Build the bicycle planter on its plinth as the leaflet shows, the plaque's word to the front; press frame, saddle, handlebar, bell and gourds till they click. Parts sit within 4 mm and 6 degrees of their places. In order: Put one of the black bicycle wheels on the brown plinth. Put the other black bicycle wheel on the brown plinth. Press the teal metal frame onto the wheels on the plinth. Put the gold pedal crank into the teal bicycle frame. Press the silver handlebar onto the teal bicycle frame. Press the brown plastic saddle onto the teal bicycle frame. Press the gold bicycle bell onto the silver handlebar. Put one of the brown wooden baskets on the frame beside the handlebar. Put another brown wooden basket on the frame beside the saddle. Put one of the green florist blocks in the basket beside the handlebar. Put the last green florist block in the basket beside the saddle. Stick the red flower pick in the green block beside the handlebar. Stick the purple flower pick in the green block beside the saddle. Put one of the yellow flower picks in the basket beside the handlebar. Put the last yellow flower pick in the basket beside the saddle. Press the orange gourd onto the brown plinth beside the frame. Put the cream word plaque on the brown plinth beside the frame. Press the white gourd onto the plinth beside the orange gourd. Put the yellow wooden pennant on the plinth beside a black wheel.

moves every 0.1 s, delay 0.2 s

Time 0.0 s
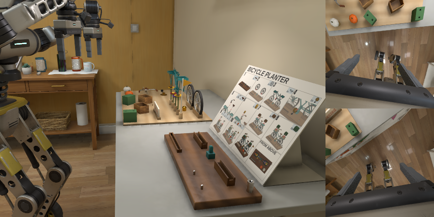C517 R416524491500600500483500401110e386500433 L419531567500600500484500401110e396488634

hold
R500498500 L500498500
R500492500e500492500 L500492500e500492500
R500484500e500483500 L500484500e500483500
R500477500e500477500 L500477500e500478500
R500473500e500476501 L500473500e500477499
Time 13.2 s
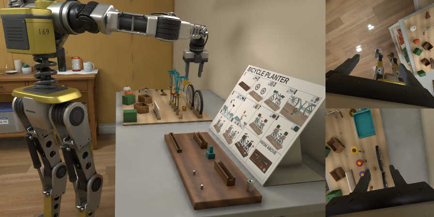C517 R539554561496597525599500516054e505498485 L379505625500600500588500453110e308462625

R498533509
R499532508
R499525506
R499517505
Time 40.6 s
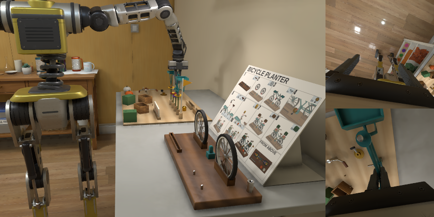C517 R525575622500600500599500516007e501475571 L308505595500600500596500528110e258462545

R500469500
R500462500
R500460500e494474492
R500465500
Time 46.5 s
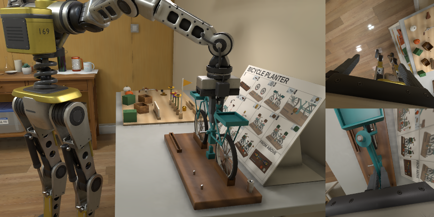C517 R539562425500600503599500515007e479476449 L379505625500600500588500453110e307462624

R500505500
R500505500
R500505500
R500505500
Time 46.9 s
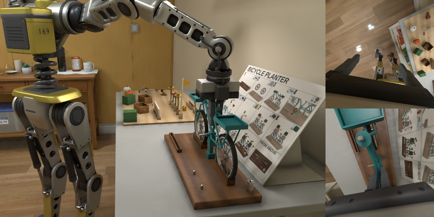C517 R538564425500600503599500516007e479478449 L379505625500600500588500453110e307462624

R500505500
R500506500
R500506500
R500505500
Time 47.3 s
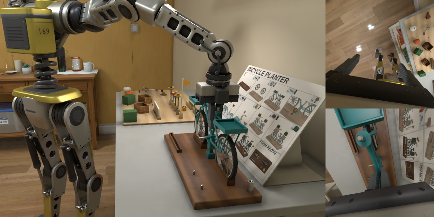C517 R538567425500600503599500516007e479480449 L379505625500600500588500453110e307462624

R500505501
R500505500
R500505500
R500504500
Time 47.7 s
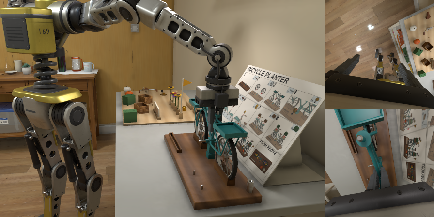C517 R538569425500600503599500516007e480481450 L379505625500600500588500453110e307462624

hold
hold
R501500500
hold
hold
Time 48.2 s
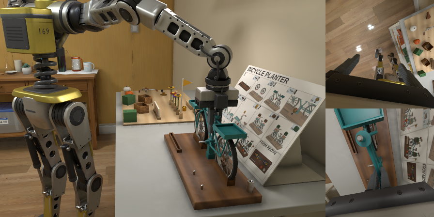C517 R538570425500600503599500516007e480482450 L378505625500600500588500453110e307462624

hold
hold
hold
R500500500
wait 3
R500500500500500500524
hold
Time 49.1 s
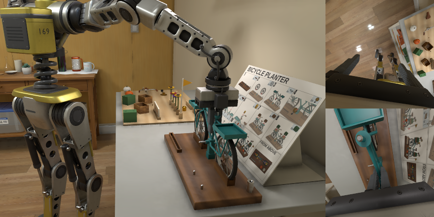C517 R538570425500600503599500516007e480482449 L379505625500600500588500453110e307462624

hold
R500500500
R501497500
R501489500
R500478499
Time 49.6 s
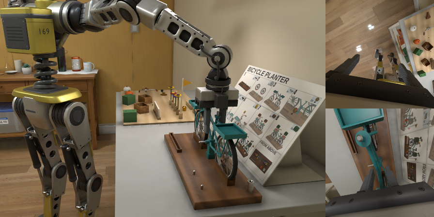C517 R538570425500600503599500516031e480482449 L379505625500600500588500453110e307462624

R499465499
R499458499
R500460500
R500469500
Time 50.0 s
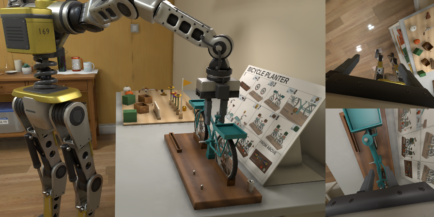C517 R539561425500600503599500516031e478477449 L379505625500600500588500453110e307462624

R500483500
Re500495502
hold
hold
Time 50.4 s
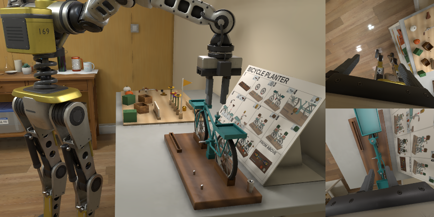C517 R538548424500600503599500516031e475470448 L379505625500600500588500453110e307462624

hold
Re495506496
Re493511493
Re493513492
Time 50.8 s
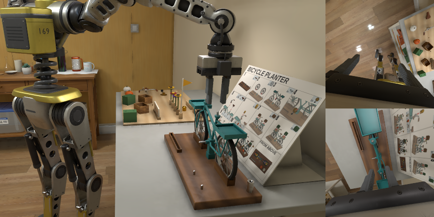C517 R538547424500600503599500516031e475469449 L379505625500600500588500453110e307462624

R500499500500501500529e493512493
R499499508499504499500e492502494
R497499520497509499500e490490496
R495499531496514500500
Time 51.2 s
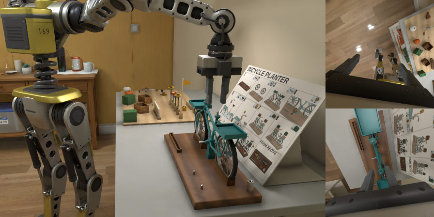C517 R538547425500600503599500515033e473474446 L379505625500600500588500453110e307462624

R494498538496517500500
R493498540495518500500
R493498540495518501500
R493498540496519501500
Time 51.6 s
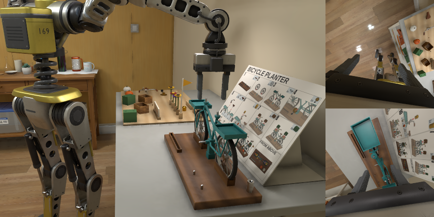C517 R537547436500600498600500497060e469468445 L379505625500600500588500453110e307462624

R493499541496519501500
R492499541495519502500
R492498541495519502500
R492498540496519502500
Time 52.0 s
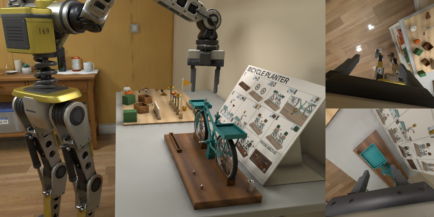C517 R534546453498600491595499470060e471460450 L379505625500600500588500453110e307462624

R492498540496518503500
R492498540496518503500e517496517
R492498541497519503500
R492498541497519504500
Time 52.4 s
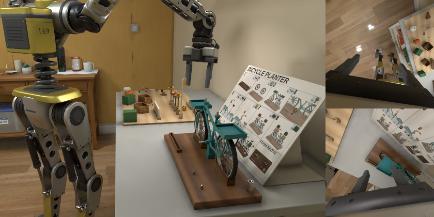C517 R531545471491599485584499446060e477457456 L379505625500600500588500453110e307462624

R492498541497519504500
R492498541497519504500
R492498542497518504500
R492498542497518504500
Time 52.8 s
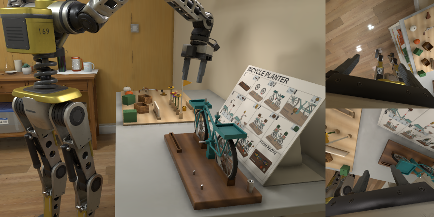C517 R528544486483597484569500427060e485457462 L378505625500600500588500453110e307462624

R491498542498519504500
R491498542498519505500
R492499542499519505500
R492500543499518505500
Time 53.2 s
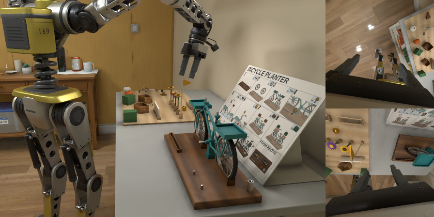C517 R524543507472595486543500410060e492464468 L379505625500600500588500453110e307462624

R492500543499518505500
R492501543499519505500
R492503543500519505500
R493508544500519505500
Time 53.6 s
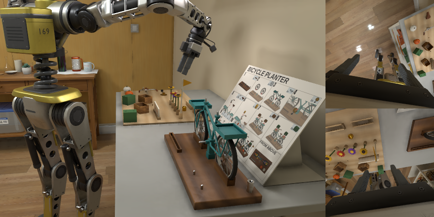C517 R521543525462592493518500402060e499476473 L379505625500600500588500453110e307462624

R493513544501519505500
R493517544501518505500
R493517544501518504500
R493518545502519504500
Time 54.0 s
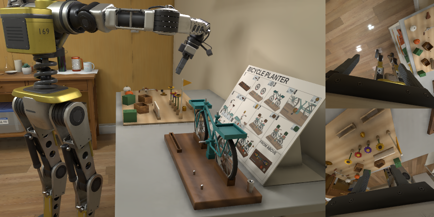C517 R518546543454589505490500401060e504494481 L379505625500600500588500453110e307462624

R493518545502519505500
R493518544502518505500
R494518544503518504500
R494518544503519504500
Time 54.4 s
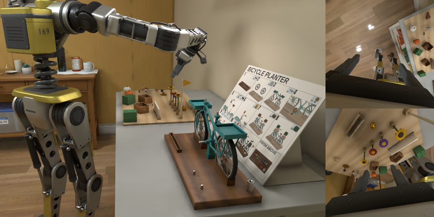C517 R516554562451585519463500407060e505508490 L379505625500600500588500453110e307462624

R494518544503519504500
R494518545504518504500
R495519545504518503500
R496520544504519503500
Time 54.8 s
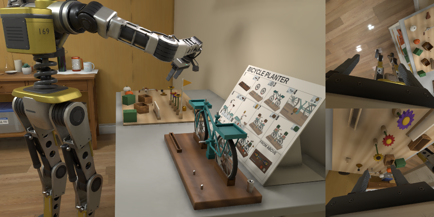C517 R513561581453581535439500420060e503517499 L379505625500600500588500453110e307462624

R496520544505519503500
R496520544505519503500
R496520544505518502500
R496519541504517502500
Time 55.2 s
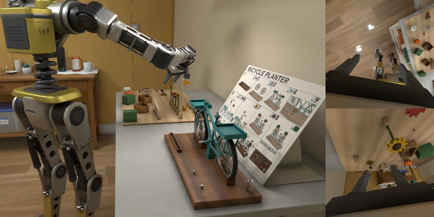C517 R511570601461576552420500440060e500525508 L379505625500600500588500453110e307462624

R497517535504516501500
R499511524503511500500
R500505510
hold
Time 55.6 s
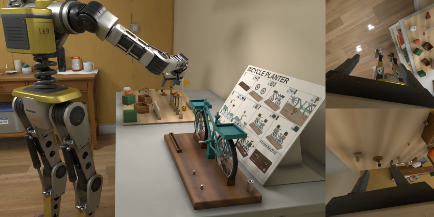C517 R510577616471572563409499459060e495532517 L379505625500600500588500453110e307462624

hold
hold
hold
R495511507500500500480
R491522515500499501500
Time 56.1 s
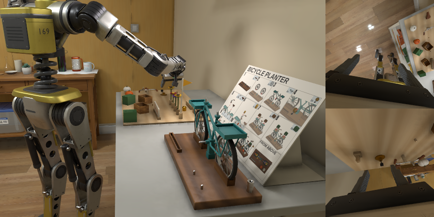C517 R510579621475571566406500465060e494533519 L379505625500600500588500453110e307462624

R489526521
R491524521
R492520517
R495514512500500499500
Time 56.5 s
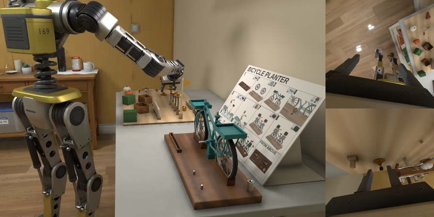C517 R507586626474570566407499464040e490535526 L379505625500600500588500453110e307462624

R498507507
hold
hold
R500500499500500500460
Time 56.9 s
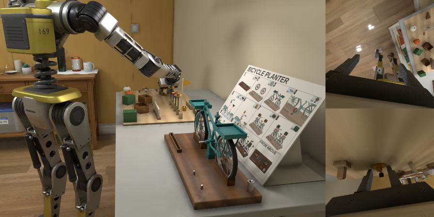C517 R505592632474570566407500464040e486536533 L379505625500600500588500453110e307462624

hold
hold
hold
R500498500
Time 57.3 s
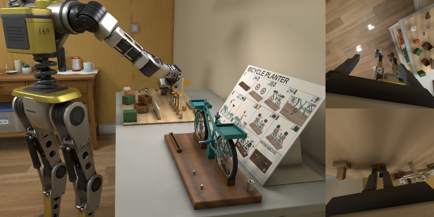C517 R505592632474571566407500464015e486536533 L379505625500600500588500453110e307462624

R500491500
R500481500
R500468500e513490490
R500460500e516487490
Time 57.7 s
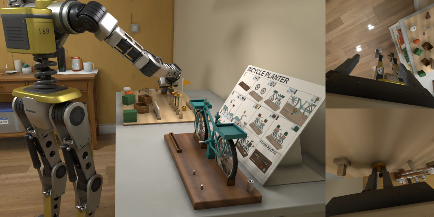C517 R505590632474571566407500464015e487536532 L379505625500600500588500453110e307462624

R500459500
R500464500
R500478500
R500492500
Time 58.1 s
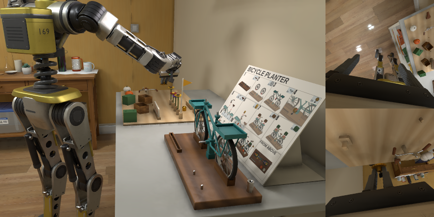C517 R505574631475571566407500464015e492532528 L379505625500600500588500453110e307463624

hold
hold
B500500496
B500500485
B500500468
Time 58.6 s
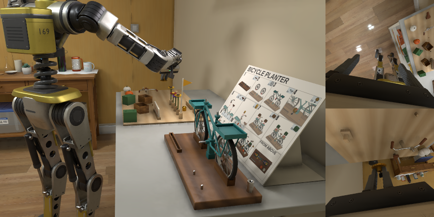C517 R505570631474571566407500464015e494530527 L379505625500600500588500453110e307462624

R502500499 L501500500 B500500452
B500500440
R501500499 L501500500 B500500433
R500500499 L501500500 B500500430
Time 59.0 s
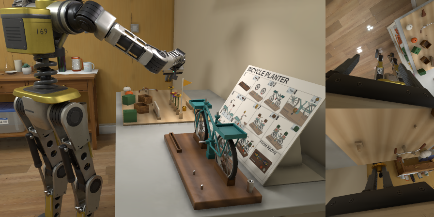C517 R511570623479571568405500470015e494530518 L385505625500600500585500448110e316462630

B500500432
B500500439
B500500450
L499500500 B500500463
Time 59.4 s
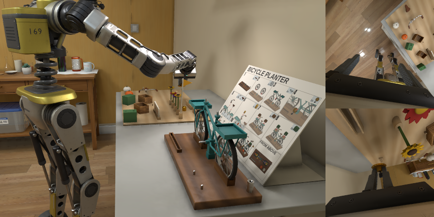C517 R529570595492571570401500489015e490530495 L405505622500600500573500432110e339462641

R499500502 B500500480
hold
R499500502 L498500501
hold
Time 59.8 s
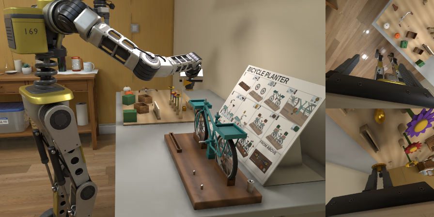C517 R537570573502570571400500503015e486530482 L419505617500600500563500422110e353462645

hold
hold
hold
hold
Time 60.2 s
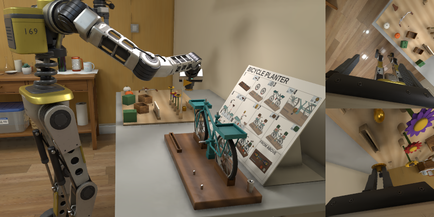C517 R537570574502571571400500503015e486530483 L418505617500600500563500422110e352463645

R495492488496496500500
R489484474492492500500
R485477464490488499500
R483474459488486499500
R483472456487485498500
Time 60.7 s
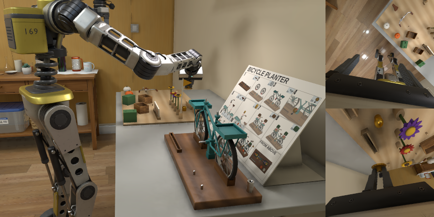C517 R535567569499574567400500498015e487528479 L418505618500600500563500422110e352463645

R483472455486485498500
R484472455487485497500
R485472455487485496500
R486472455487485496500
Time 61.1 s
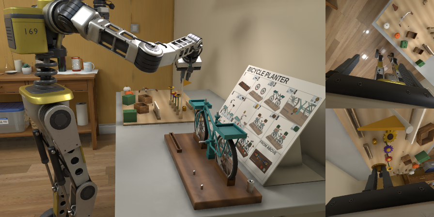C517 R527556551489585551403501477015e489520467 L418505617500600500563500422110e352463645

R487473455487485495500
R489480454488485494500
R490487454488485494500
R490496454488485494500
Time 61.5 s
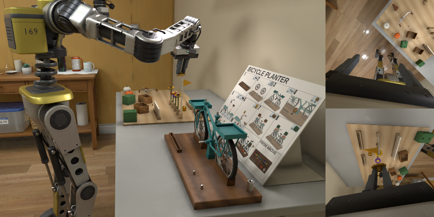C517 R521544533486594532410501457015e489510458 L418505617500600500563500422110e352463645

R492502455489485493500
R493507455490485492500
R495508455490486491500
R496509456491486491500
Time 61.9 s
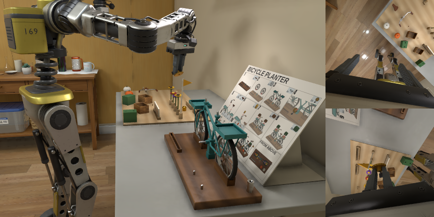C517 R516541514491599513422501438015e485502446 L418505617500600500563500422110e352463645

R497509456491485491500
R499508456492485490500
R501508456493486489500
R501508457493486489500e470456484
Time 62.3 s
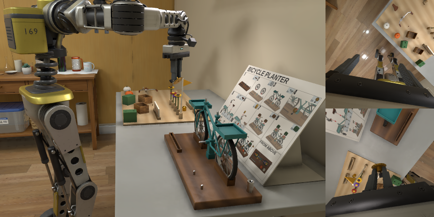C517 R514545494503600498437501423015e475489434 L418505617500600500563500422110e352463645

R502508457494486489500e470463488
R504507458495486488500
R505507457495485488500
R505508458495485488500
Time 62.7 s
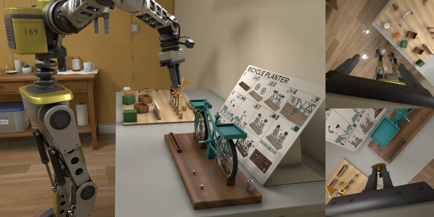C517 R514548478518598491452501412015e463470427 L418505617500600500563500422110e352463645

R506508459496486487500
R507508459498486487500
R508509459498486487500
R508512458499486487500
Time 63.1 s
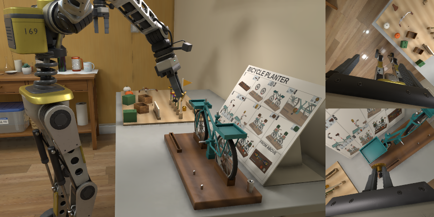C517 R517552458540591490475500403015e451459425 L418505617500600500563500422110e352463645

R508517459500486487500
R508523460500486487500
R508529462500486487500
R506535468500488490500
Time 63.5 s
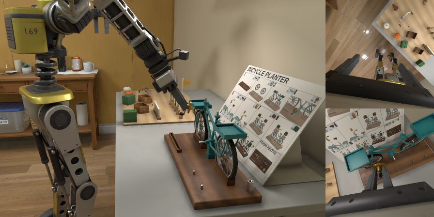C517 R520557439558581499496501400015e442460422 L418505618500600500563500422110e352463645

R504539475500491492500
R503536486500495495500
R501528495
R500516500
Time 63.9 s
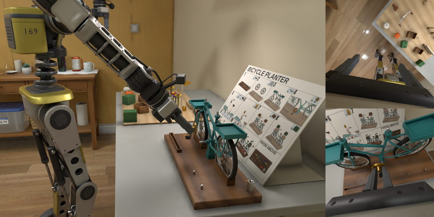C517 R522570427568572509513501401015e434482415 L418505617500600500563500422110e352463645

hold
hold
hold
hold
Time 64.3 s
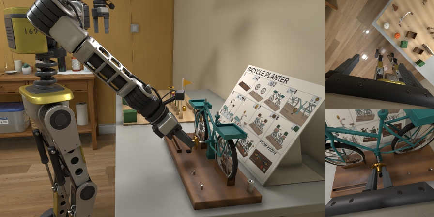C517 R523580424570570511515500401015e433491414 L418505617500600500563500422110e352463645

R502500499
R505500499
R506500499
R506500500
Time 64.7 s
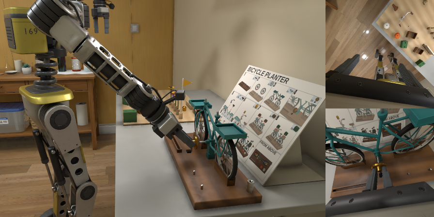C517 R523580424570570511515500401015e433490414 L418505617500600500563500422110e352462645

R506500501
R506500502
R505500501
R507500501
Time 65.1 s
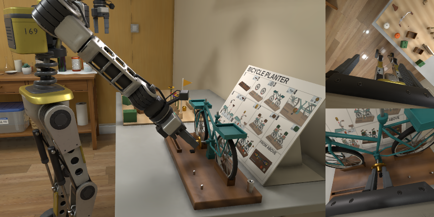C517 R526580424570570511515500401015e436490415 L418505617500600500563500422110e352462645

R507500501
R506500501
R505500501
R506500501
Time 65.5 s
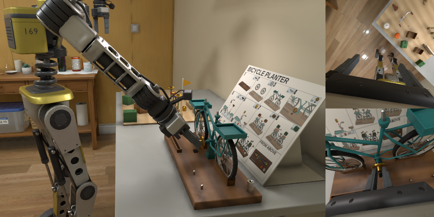C517 R528580425570570511515500401015e438490415 L418505617500600500563500422110e352462645

R506500501
R504500500
R502500500
hold
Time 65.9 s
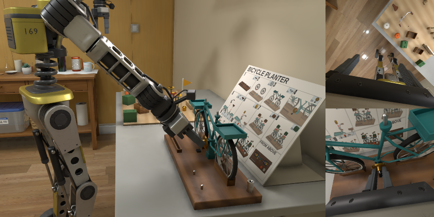C517 R530580425570570511515500401015e441490416 L418505617500600500563500422110e352462645

hold
R500500500
hold
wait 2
R501500500500500500525
